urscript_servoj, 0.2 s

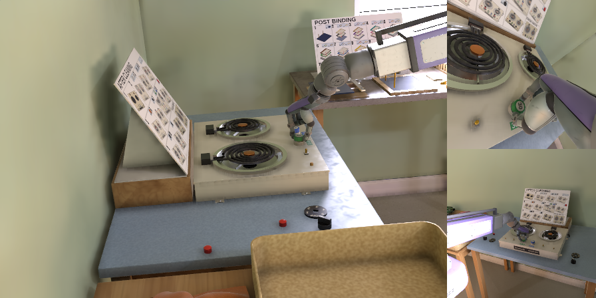R joints -2 77 67 -28 -50 51, 680 -32 85, -1 1 -100, 81 -59 -2, 7, tips 15 28 121, 15 67 123, 7 32 71, -8 28 66, -17 31 57. Torso joints 692. Base. Camera 731 1395 662, 11 -91 -39, -99 -9 -8
servoj([-0.0336, 1.3424, 0.067, -0.4823, -0.8789, 0.8860])
rq_move(237)
set_thumb([0.015, 0.028, 0.121])
set_index([0.015, 0.067, 0.123])
set_middle([0.007, 0.032, 0.071])
set_ring([-0.008, 0.028, 0.066])
set_little([-0.017, 0.031, 0.057])
set_torso([0.692])
set_base([0.000, 0.000, 0.0000])

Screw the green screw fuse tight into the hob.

servoj([-0.1120, 1.3590, 0.112, -0.6513, -1.2447, 1.4807])
rq_move(255)
set_thumb([0.017, 0.039, 0.118])
set_index([0.017, 0.053, 0.120])
set_middle([0.007, 0.032, 0.070])
set_ring([-0.008, 0.029, 0.064])
set_little([-0.016, 0.031, 0.057])
set_base([0.000, 0.000, 0.0002])
